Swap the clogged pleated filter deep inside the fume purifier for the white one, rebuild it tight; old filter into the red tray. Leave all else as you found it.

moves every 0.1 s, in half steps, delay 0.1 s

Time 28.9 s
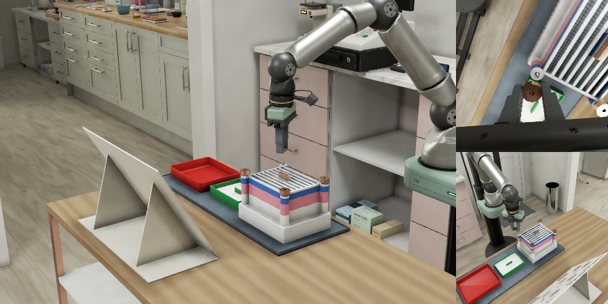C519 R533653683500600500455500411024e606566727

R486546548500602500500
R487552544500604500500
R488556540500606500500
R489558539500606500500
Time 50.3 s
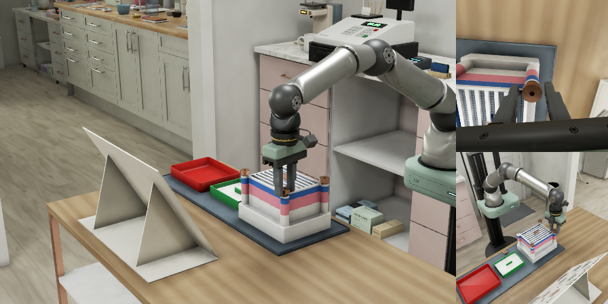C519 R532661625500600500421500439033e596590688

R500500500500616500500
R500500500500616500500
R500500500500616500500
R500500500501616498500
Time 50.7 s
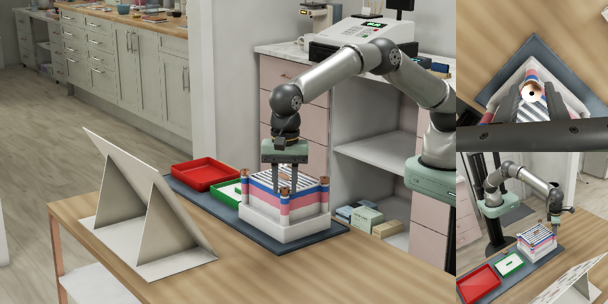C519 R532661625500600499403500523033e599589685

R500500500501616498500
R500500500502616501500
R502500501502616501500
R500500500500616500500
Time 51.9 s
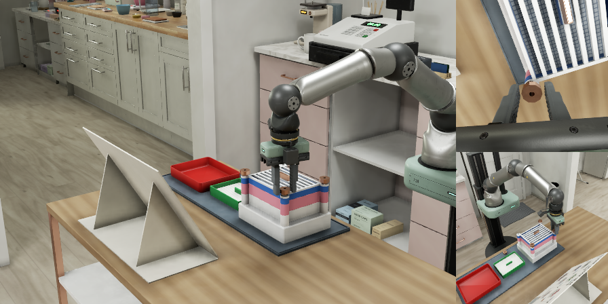C519 R532661625500600500597500525033e607591675

R500500500500616500500
R500500500500608500500
R500502500500568500500
R500500500499516502467
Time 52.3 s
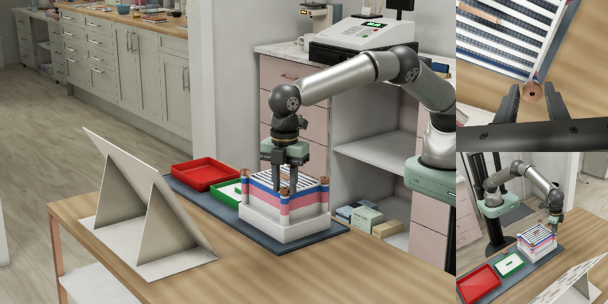C519 R532661625501600500585499448033e609592671

R499498502499454502500
R500498500500406500500
R500498500500386500500
R500500500500384500500
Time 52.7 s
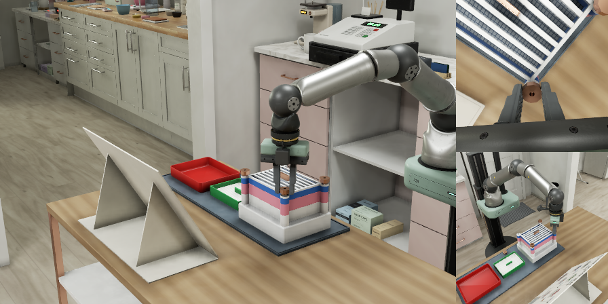C519 R532661625500600500599500488024e608591672

R500500500500384500500
R500500500500384500500
R500500500500384500500
R500500500500384500500
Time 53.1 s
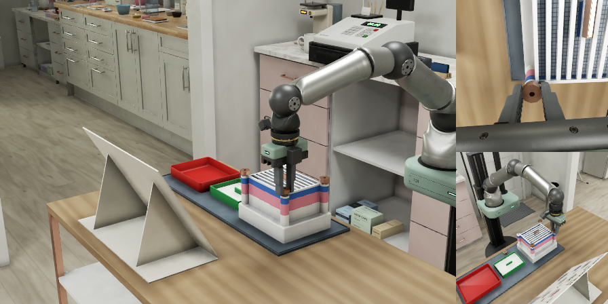C519 R532661625500600500572500569024e606590676

R500500500500382500500
R502500501500384500500
R502500501500384500500
R502500501500384500500
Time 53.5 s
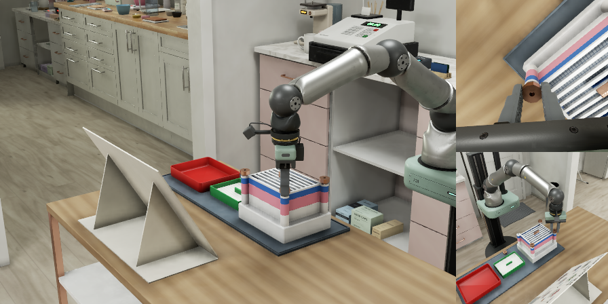C519 R532661625500600500492500600024e603589679

R502500501500384500500
R502500501500384500500
R502500501500384500500
R502500501500384500500
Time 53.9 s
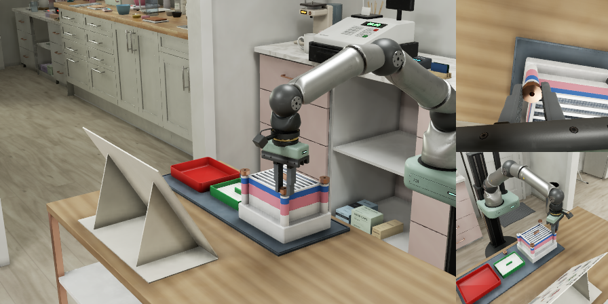C519 R532661625499600500418500557024e601589683

R501500503501384498500
R501500503501384498500
R499500502500384500500
R499500502500384500500
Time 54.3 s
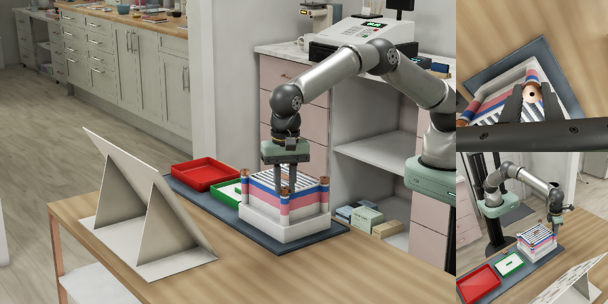C519 R532661625500600500404500472024e598590686

R499500502500384500500
R500500500500384500500
R500500500500384500500
R500498500500384500500
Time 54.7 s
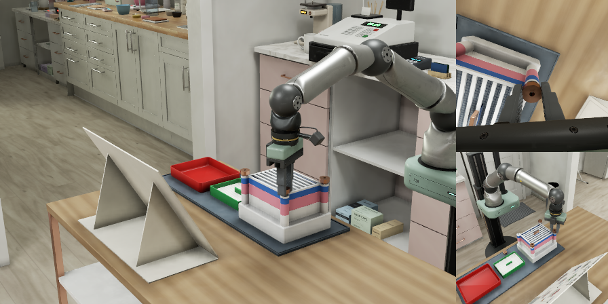C519 R532661625500600500461500408024e595591690

R500496500500384500500
R500496500500392500500
R500494500500432500500
hold
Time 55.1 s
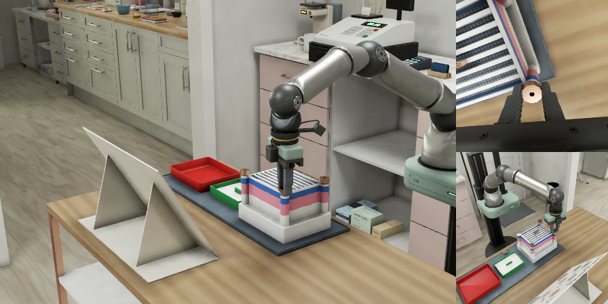C519 R532661625500600500539500408024e592592692

hold
R500494500500500500500
hold
R500496500500508500510
R500496500500550500509
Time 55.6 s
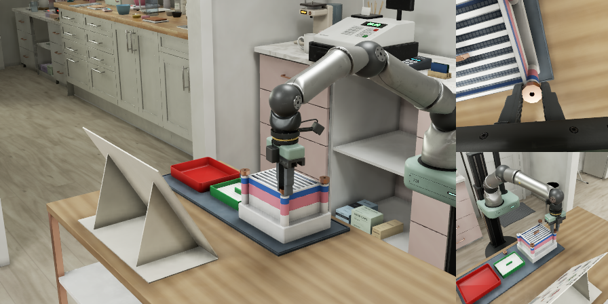C519 R532661625500600500543500409026e592592693

R500502500501594498500
R500506500501612498500
R500504500500616500500
R502500501502616501500
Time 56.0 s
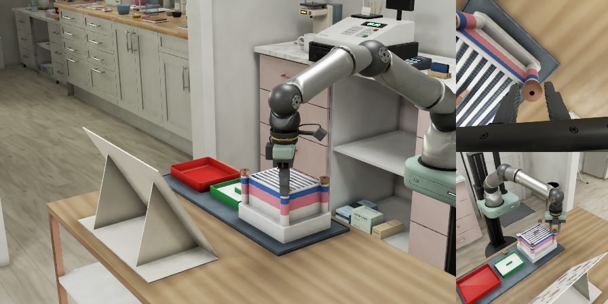C519 R532660625500600500475500403033e593591691

R500500500502616501500
R500500500500616500500
R500500500500618500500
R500500500500616500500
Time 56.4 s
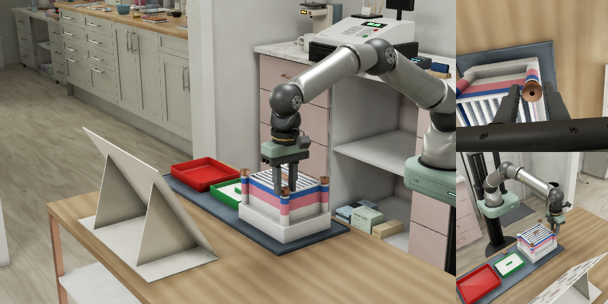C519 R532660625500600500409500458033e597590688

R500502500500616500500
R499500502500618500500
R500500500500618500500
R500500500500616500500
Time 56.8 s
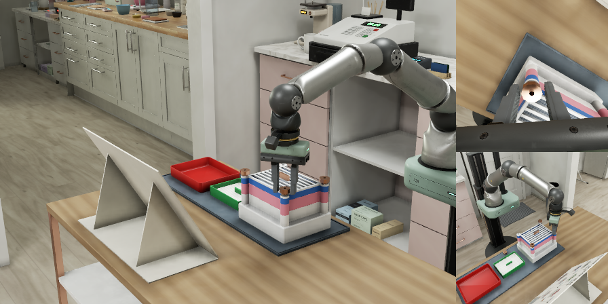C519 R532660625500600500411500545033e600589684

R502500501501616498500
R500500500501616498500
R500500500500616500500
R500500500500616500500
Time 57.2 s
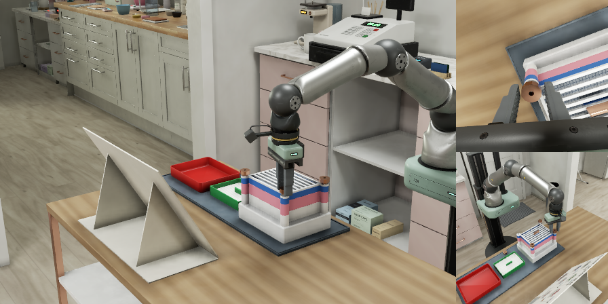C519 R532660625500600500478500597033e602589681

R500500500500610500500
R500500500500568500500
R500500500500516500467
R500500500500454500500
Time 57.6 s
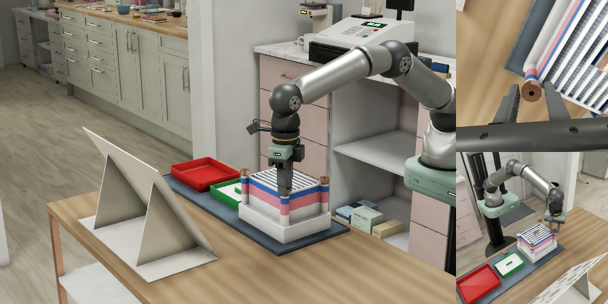C519 R532660625500600500540500592031e605590678

R500502500500408500500
R500502500500388500500
R500502500500386500500
R500502500500386500500
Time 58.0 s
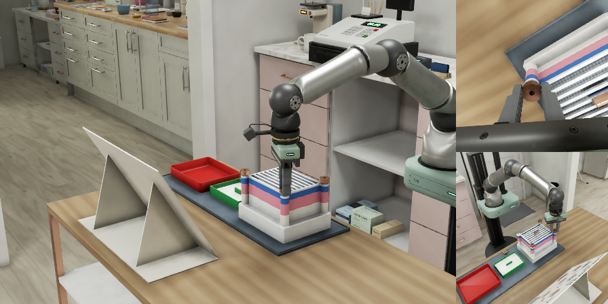C519 R532660625500600500473500596024e603589680

R500502500500386500500
R500502500500386500500
R500502500500384500500
R500502500500384500500
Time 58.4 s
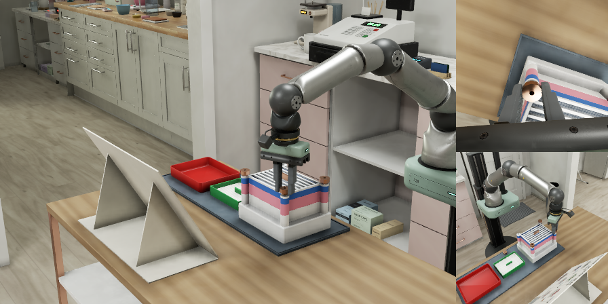C519 R532660625500600500409500542024e600589683

R500502500500386500500
R500502500498386499500
R500502500498386499500
R500502500500386500500
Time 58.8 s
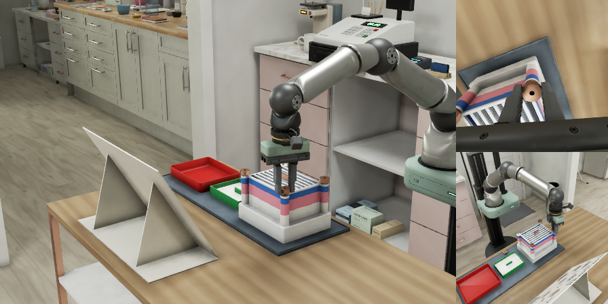C519 R532660625500600500409500458024e597590687

R500500500500386500500
R500500500500386500500
R500498500500394500500
R500496500500434500500
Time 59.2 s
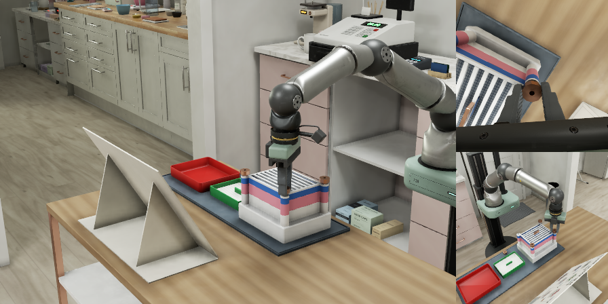C519 R532660625500600500473500404024e594591690

R500498500500478500500
hold
hold
R499482502500502500500
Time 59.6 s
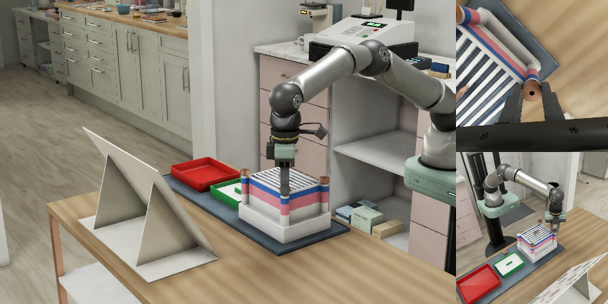C519 R532660625500600500492500400024e594591691

R500464506500508500500
R498462531500524500500
R493468557500540500500
R489476581501554498500e509456556
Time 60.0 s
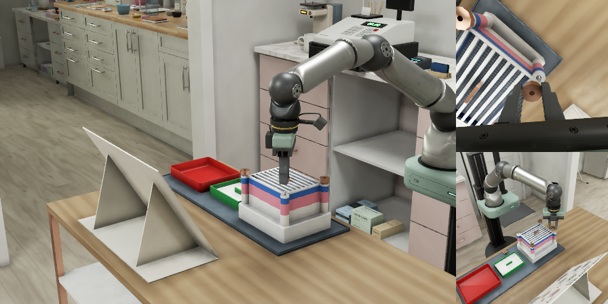C519 R531653630500600500480500402024e595588693

R486484597501562498500
R484494602500564500500
R486500603500564500500
R489506602500564500500
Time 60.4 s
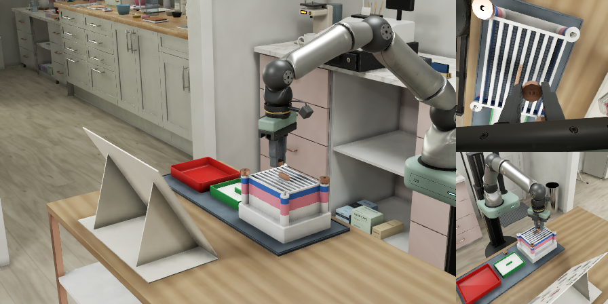C519 R529651651500600500437500422024e598578705

R486510603500564500500
R487514601501564498500
R487522601501564498500
R488528599502564501500
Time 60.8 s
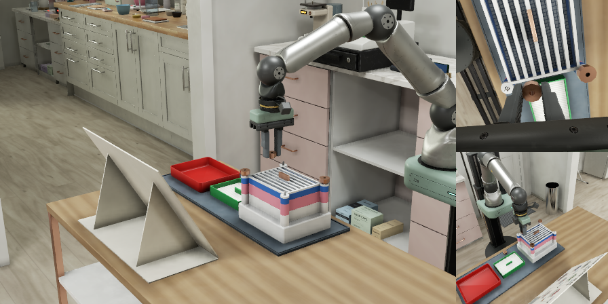C519 R526653674500600499408500461024e602571715

R488534597502564501500
R488542591500564500500
R487552588500564500500
R489562581500564500500
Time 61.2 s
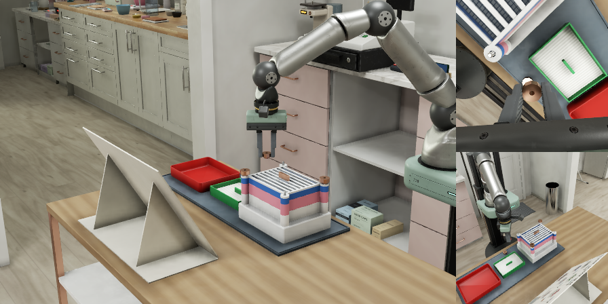C519 R523662695500600500401500510024e603569721

R492570573500564500500
R492580561501564498500
R493588546500564500500
R497584528502556501500
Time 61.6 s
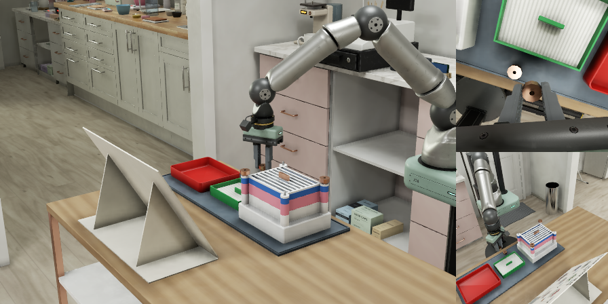C519 R521678710500600499417501556024e598573723

R499570515502546501500
R499550504500528500500
R499532502500512500500
R500514500
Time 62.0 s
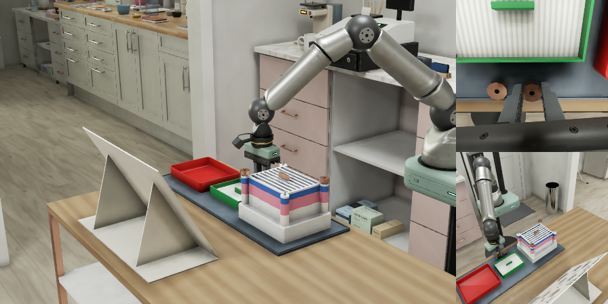C519 R521692713500600500437500578024e592579721

hold
hold
R500504500500498500514
hold
hold
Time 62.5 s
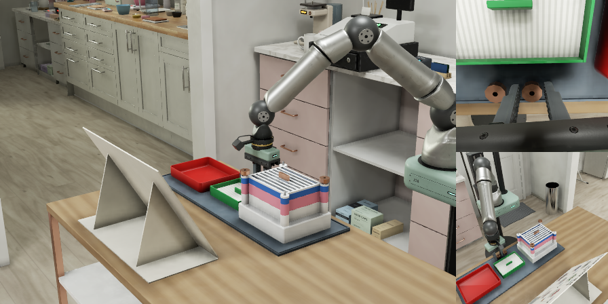C519 R521693713500600500437500578038e592579721

R503500499500500500500
R501486498
R500462500500502500500
R501434498500520500500
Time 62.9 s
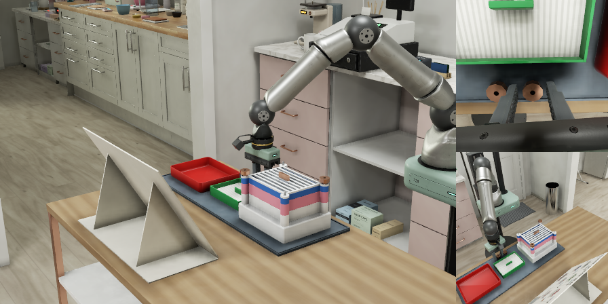C519 R521691712500600500437500578038e592579721

R505414491500550500500
R511406479500572500500
R519406464500578500500
R526416448500580500500
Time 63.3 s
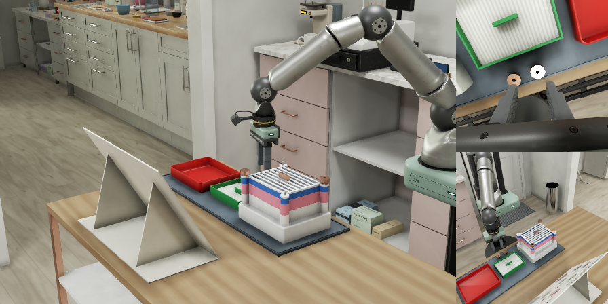C519 R523673709500600500474500596038e600572718

R534430436500580500500
R541442427501580498500
R544454420501580498500
R546468414500578500500
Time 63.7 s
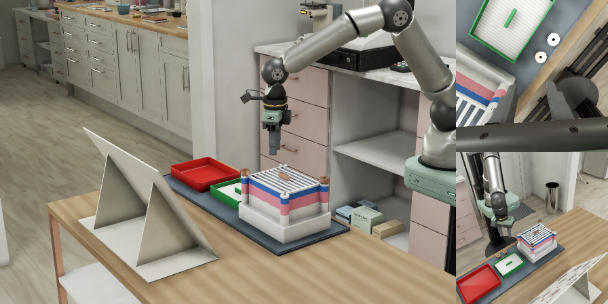C519 R531658695500600500533500594038e611565710

R548476413500580500500
R551482412500580500500
R550488409500580500500
R550494409500580500500
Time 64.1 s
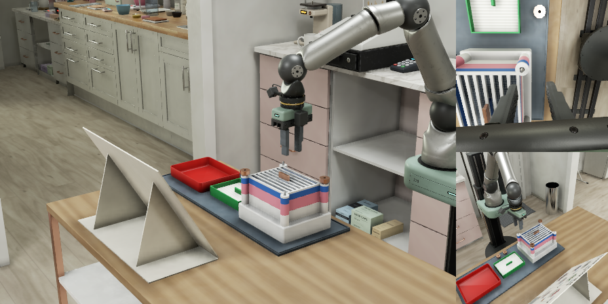C519 R541653675500600500581500559038e621562701

R550500409500580500500
R549504411500578500500
R549508411500578500500
R543508422500570500500
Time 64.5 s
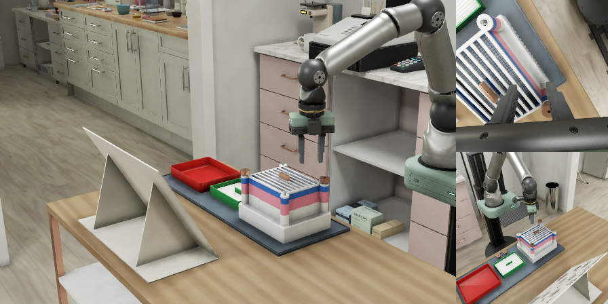C519 R552653655500600501600500502038e628562692

R533508439500554500500
R519506464498534499500
R507502485
R501500498500502500500
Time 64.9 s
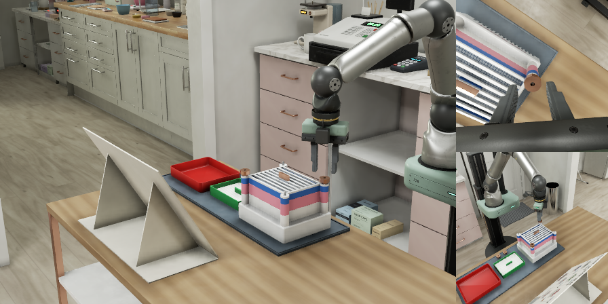C519 R559654644500600500595500468038e633565685

hold
hold
R499516502
R500532500
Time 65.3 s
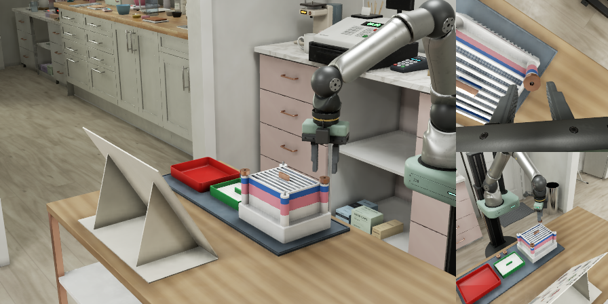C519 R559655644500600500595500468038e633565685

R500534500500502500500
R502526501
R500514500
hold
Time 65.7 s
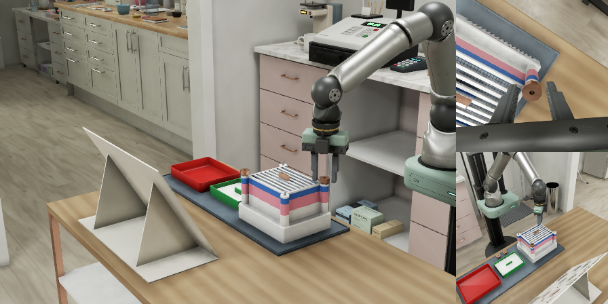C519 R559661644500600500594500467038e631566683

hold
hold
R500500500500500500462
hold
hold
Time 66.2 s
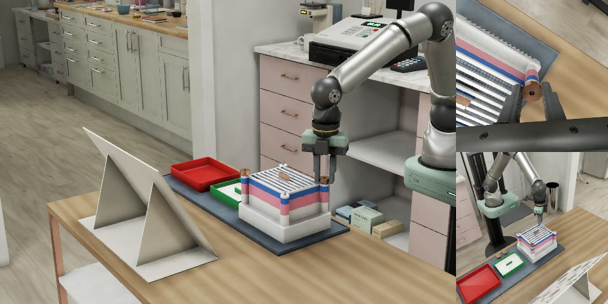C519 R559661644500600500594500467026e631566683

hold
R500500500500474500500
R500500500500428500500
R500500500500398500500
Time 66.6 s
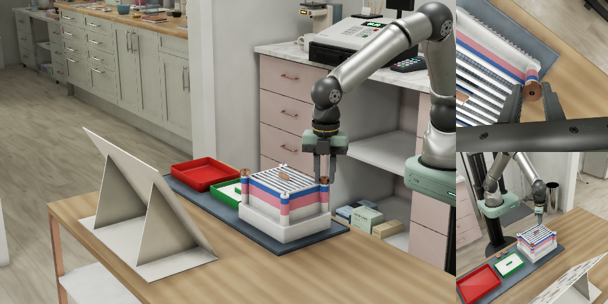C519 R559661644500600500598500482025e631566683

R500500500500390500500
R500500500500388500500
R500500500500388500500
R500500500498390499500
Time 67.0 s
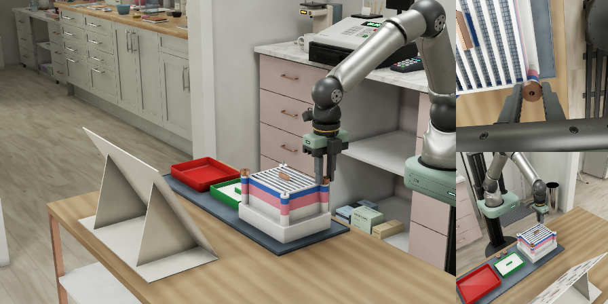C519 R559661644500600501579500561025e628565688

R500500500498388499500
R500500500500388500500
R500500500500390500500
R500500500500390500500
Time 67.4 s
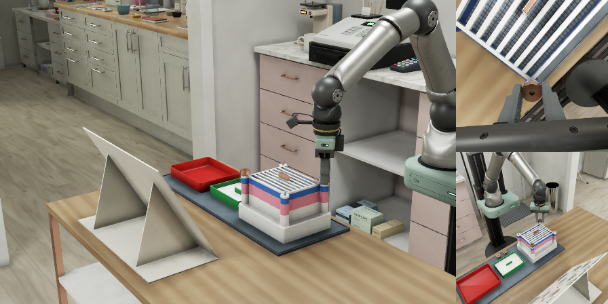C519 R559661644500600500507500600025e624564693

R500500500500388500500
R500500500500388500500
R500500500500388500500
R500500500500390500500
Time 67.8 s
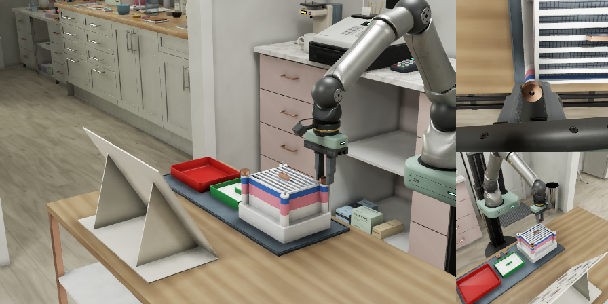C519 R559661644499600500430500571025e621564697

R500500500500390500500
R500500500500388500500
R500500500500388500500
R500500500500390500500
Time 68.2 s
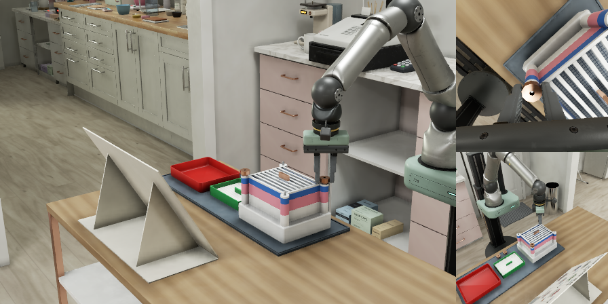C519 R559661644500600500400500495025e617564702

R501500498500390500500
R501500498500388500500
R500500500500388500500
R500500500500388500500
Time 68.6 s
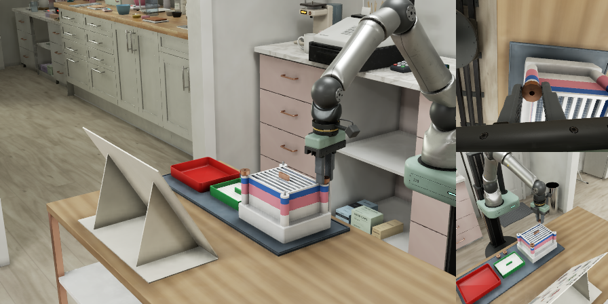C519 R559661644500600500438500422025e613565706

R500500500500388500500
R500500500501390498500
R500498500501390498500
R500496500500414500500
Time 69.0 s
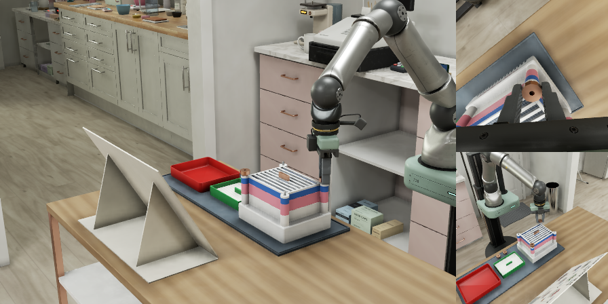C519 R559661644500600500517500402025e608567710

R500496500500458500500
hold
hold
R502498501500548500510
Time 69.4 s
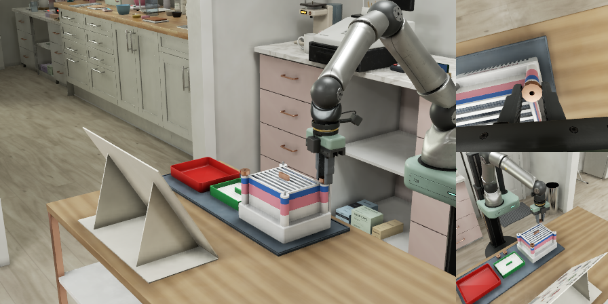C519 R559661644500600500545500411025e606568713

R502500501500596500508
R500502500500614500500
R500502500500614500500
R500500500500614500500
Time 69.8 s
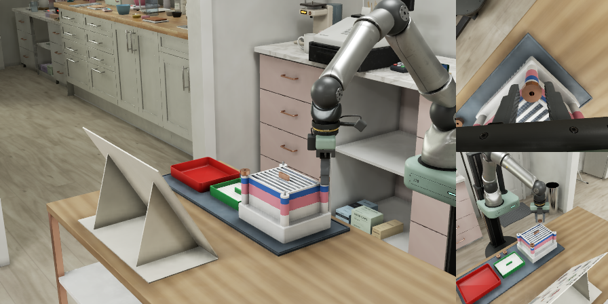C519 R559661644500600500479500402033e609566709

R500500500500614500500
R499502502502614501500
R499500502502614501500
R500498500500614500500
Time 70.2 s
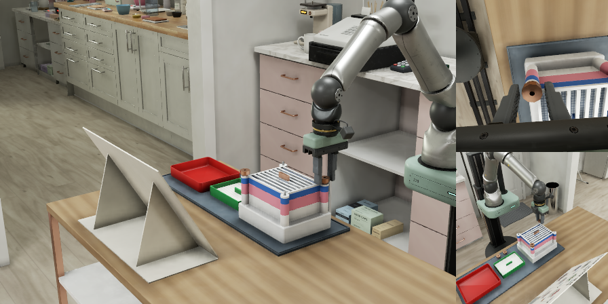C519 R559661644500600500412500453033e614565705

R500500500500614500500
R500500500500614500500
R500500500500612500500
R500500500500612500500
